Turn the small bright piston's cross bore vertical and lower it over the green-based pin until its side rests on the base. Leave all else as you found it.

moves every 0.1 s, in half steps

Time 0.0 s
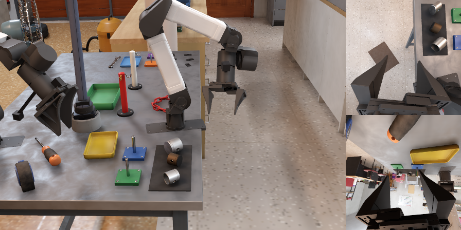C527 R419631491563574476511522597075 L535628510492579439402505518075

hold
L500498500502504496500
L501498498505508489500
L499496493507516479500
L493492486508524471500
L488490477511530465500
L484488471512534462500
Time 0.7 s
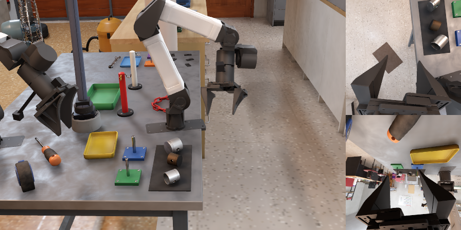C527 R419631491563574476511522597075 L532627507494581442405513529075

L482486466513534460500
L481486463512534457500
L484484462512534457500
L485486459510532457500
L488488458510532457500
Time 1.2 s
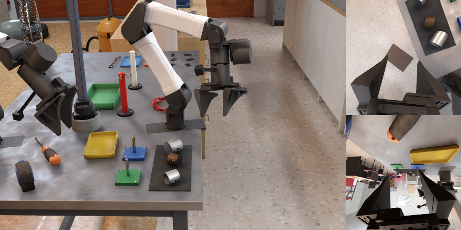C527 R419631491563574476511522597075 L525625500498585448421531553075

L491486457510532457500
L492484455511530455500
L492484453509530454500
L491486450509530454500
L490494448511530455500
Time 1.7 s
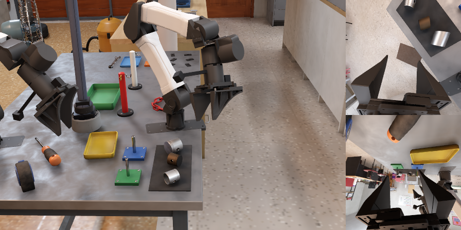C527 R419631491563574476511522597075 L518625492504588453446542573075

L491498446510532457500
L492498444509532456500
L494496445507532455500
L493494447505534454483
L493492447503536453500
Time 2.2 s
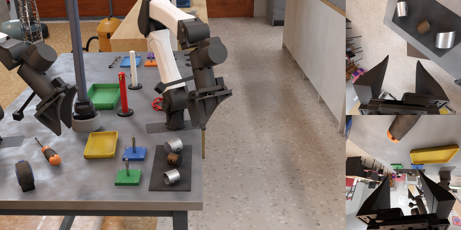C527 R419631491563574476511522597075 L512626483512589457476545586060

L491492446503538453500
L487494446503540453500
L483496444503542453500
L483496444503542453500
L484498443503544453500
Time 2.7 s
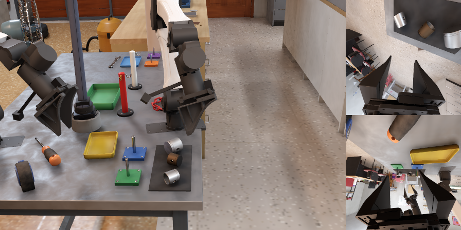C527 R419631491563574476511522597075 L506627476520588457506543590058

L486498443501544452500
L486498443501544452500
L485500445501544452500
L483500444501546452500
L485502445500546454500
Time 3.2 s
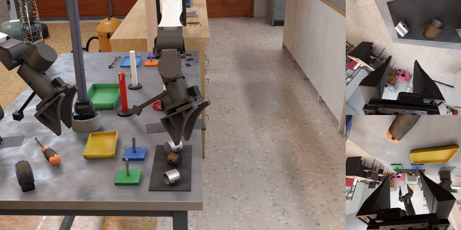C527 R419631491563574476511522597075 L500630468528584455543531585058

L487504446500546454500
L489508451502546455500
L490516458502546455500
L492518464504546456500
L492520468503544458500
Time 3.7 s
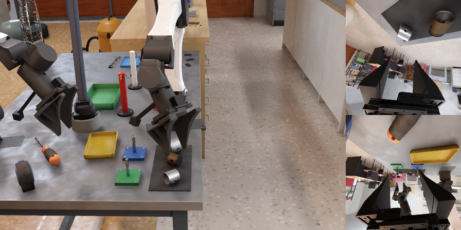C527 R419631491563574476511522597075 L497634463533580450568516572058

L496522474504540462500
L497526481506534467500
L500526491506524476500
L499524497505516483500
L498520499505510489500
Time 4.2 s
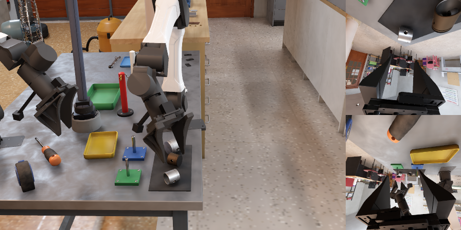C527 R419631491563574476511522597075 L495637460536576446582503558058

hold
hold
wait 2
L499516502501500498500
L495522502500500500500
L490536502500502504500
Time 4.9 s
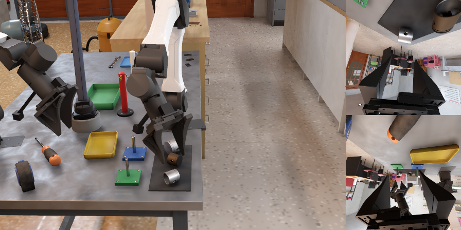C527 R419631491563574476511522597075 L495638460536576445582502557058

L486548502500506509500
L483558499501510513500
L480562496500512515500
L485562494
L492558492
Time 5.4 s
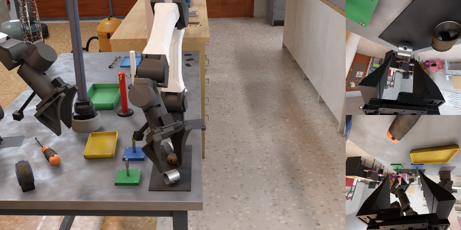C527 R419631491563574476511522597075 L494645461531578446584505554058

L499552493498504505500
L502544495499502502492
L503536497502500501500
L506528501
L505522502502500501500
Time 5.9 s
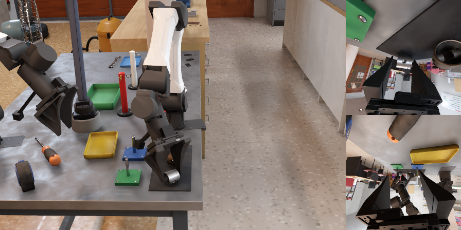C527 R419631491563574476511522597075 L493653461529579446584506553050

hold
hold
L503512503502502501472
hold
hold
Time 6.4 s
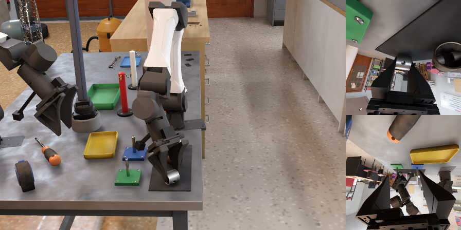C527 R419631491563574476511522597075 L494654461529579445584506553031

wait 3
L501488507503500499500
L497464512504498500500
L487442525514492508500
L477420538522482519500
L468412532524474530500
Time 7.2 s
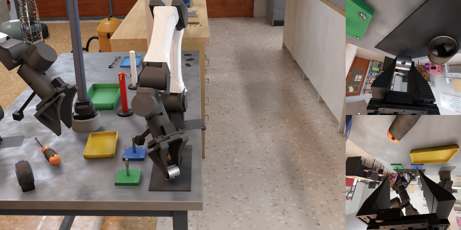C527 R419631491563574476511522597075 L493649463529581449583505555031

L461422533527466538500
L459440539531462544500
L457450538534460548500
L457458533536458548500
L456462526535458550500
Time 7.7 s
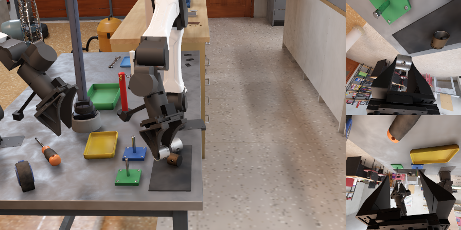C527 R419631491563574476511522597075 L487635463517591462569516570031

L455464524533458549500
L454466519530458550500
L455466517530458550500
L455468513530458550500
L456470511530460550500
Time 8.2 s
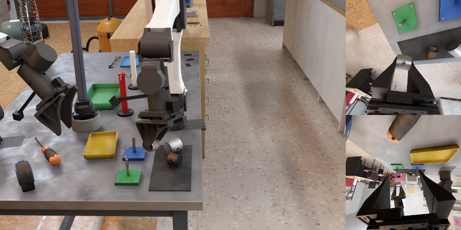C527 R419631491563574476511522597075 L480629465498597477547521586031

L456470507528460550500
L456472505528460550500
L457474503527460549500
L458480506528460550500
L458486506529462548500
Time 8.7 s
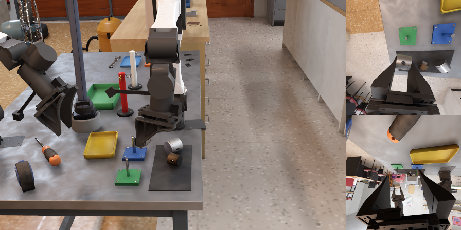C527 R419631491563574476511522597075 L474626466477597488523517596031

L458490501527462549500
L460492496525462548500
L462492496522464549500
L465488495518464547500
L468490493516468544500
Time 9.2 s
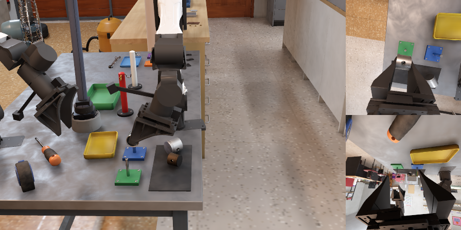C527 R419631491563574476511522597075 L469624466456589493501508600031

L470494493514470539500
L473500492511474535500
L475506493509478530500
L476518496507484523500
L475528498505490518500
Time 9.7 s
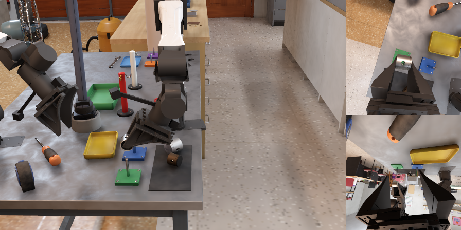C527 R419631491563574476511522597075 L464627467442581495487497599031

L478530499504496511500
L485528504506498507500
L488520503505500504500
hold
hold
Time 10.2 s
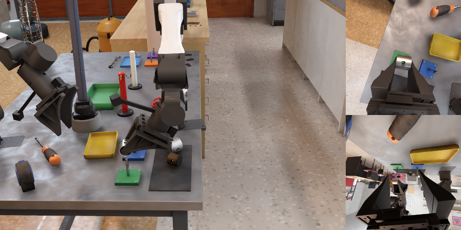C527 R419631491563574476511522597075 L463631468440580495485495599031

hold
L492510503501504503500
L491514505499506502500
L492520503496506500500
L493524501494508499500
L495526502495506498500
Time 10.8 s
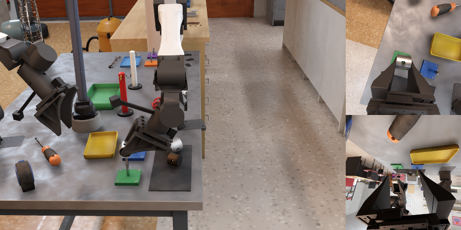C527 R419631491563574476511522597075 L463632468440580494487497599031

L497524501
L497522501
L498522504500504496500
hold
L498518505502504496500
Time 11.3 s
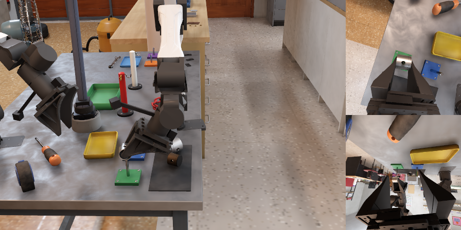C527 R419631491563574476511522597075 L463633467441580493487499599031

L498516505
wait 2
L499516506502506496500
L501518507500506496500
hold
L501516507500506496500
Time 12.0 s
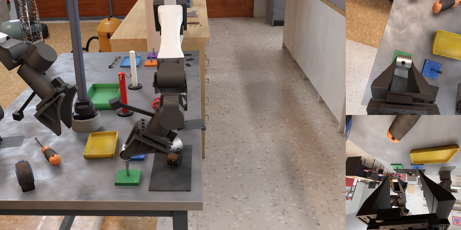C527 R419631491563574476511522597075 L463634467442581494488499599031

hold
hold
L499520506503504497500
L499526508508502497500
L500530511511502496500
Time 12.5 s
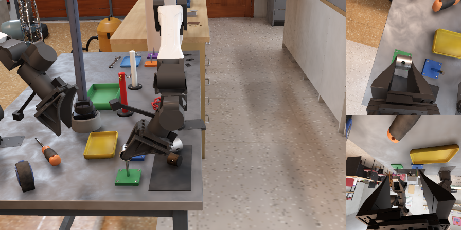C527 R419631491563574476511522597075 L463635468442581494489500599031

L506532516512502492500
L520540524517500486500
L533544530520498480500
L529534524518498484500
L520522515513500490500
L515516500506500496500
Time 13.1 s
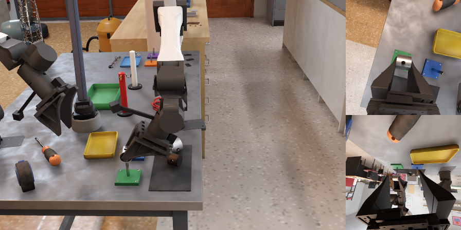C527 R419631491563574476511522597075 L463636468442582495489498599031

L511512490500500500500
L504506491497504501500
L494504493497506503500
L492502494497510503500
L489504495498510504500
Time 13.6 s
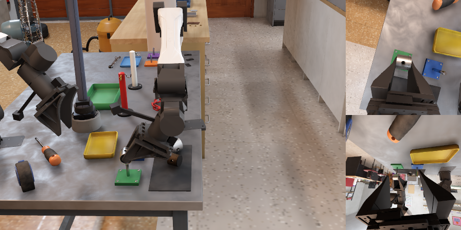C527 R419631491563574476511522597075 L463637467441581496490498600031

L490502493
hold
hold
hold
L494496493497504503509
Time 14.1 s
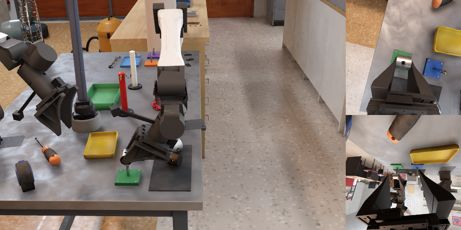C527 R419631491563574476511522597075 L463638467441581498493497600031

L497500492
L501504492496506500500
L503508493496506498500
L506510492497506497500
L508512492
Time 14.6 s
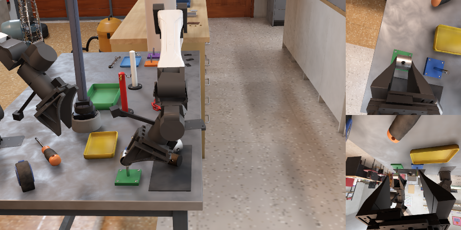C527 R419631491563574476511522597075 L463639467441581498495498600031

L510514491497506497500
L508518491495508496500
L507520490495508496500
L506520492497510497500
L504520491497510497500
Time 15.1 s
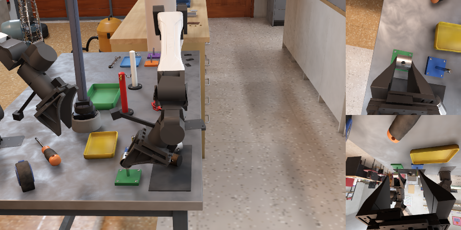C527 R419631491563574476511522597075 L463640467441581500498499600031

L504522491497512497500
L501526492497514497500
L498530495497514497500
L498534495497514497500
L496528494496512500500
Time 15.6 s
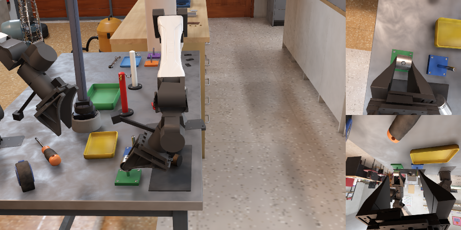C527 R419631491563574476511522597075 L463643468441581504504498600031

L497518492494512504500
L496514494494512504500
L497514497496512505500
L496512498498512504500
L496512500499512502500
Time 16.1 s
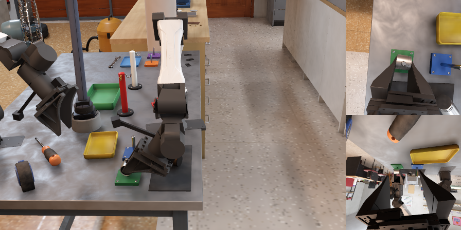C527 R419631491563574476511522597075 L463646468441580507509499600031

L495514502500512500500
L497516501500512500500
L499518502499512497500
L502518501500512496500
L502520501500512496500
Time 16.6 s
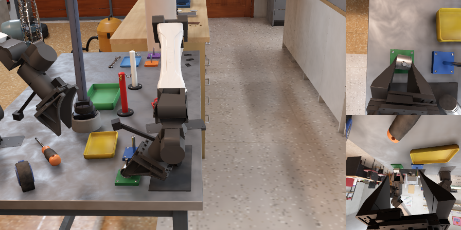C527 R419631491563574476511522597075 L463648468441580509514499599031

L500522500500512496500
L500524500500512496500
L500526500
hold
hold
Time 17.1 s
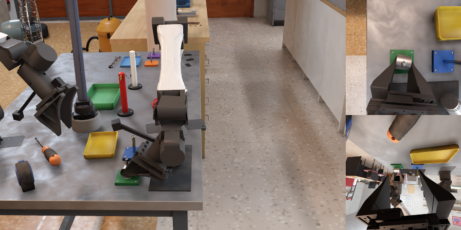C527 R419631491563574476511522597075 L463648468441580511517499599031

L500518500502504496520
L500510500501502498500
L500504500500500500500
L501494498
L506486496496500498500
L511476496
L513460499497500497500
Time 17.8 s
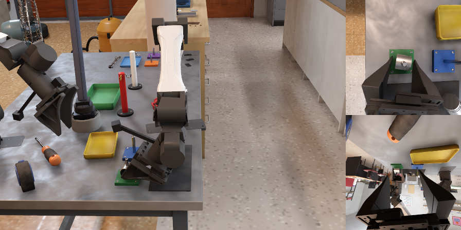C527 R419631491563574476511522597075 L463649468441580512516498599051

L514444502
L516424503497500497500
L518408504499500497500
L519396506503502499500
L520390509
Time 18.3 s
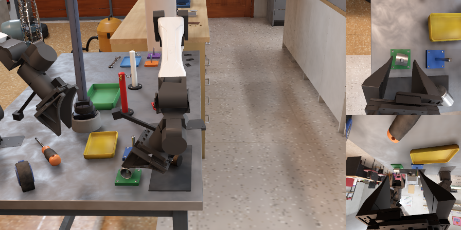C527 R419631491563574476511522597075 L465639468442580511516498599051

L522394510503502499500
L522402510501502498500
L517422505496500498500
L515444500495500498500
L512464499493500497500
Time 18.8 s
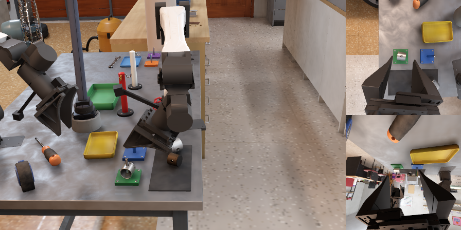C527 R419631491563574476511522597075 L467624467441580510516499599051

L510478498
hold
hold
hold
hold
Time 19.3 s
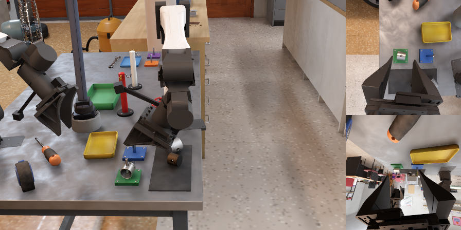C527 R419631491563574476511522597075 L467623467441580510516499599051

hold
hold
hold
hold
hold
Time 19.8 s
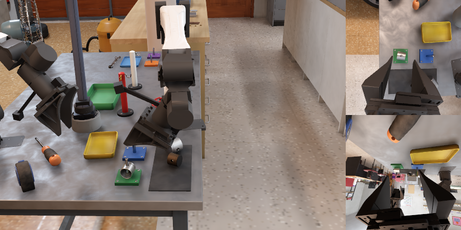C527 R419631491563574476511522597075 L467623467441580510516499599051

done
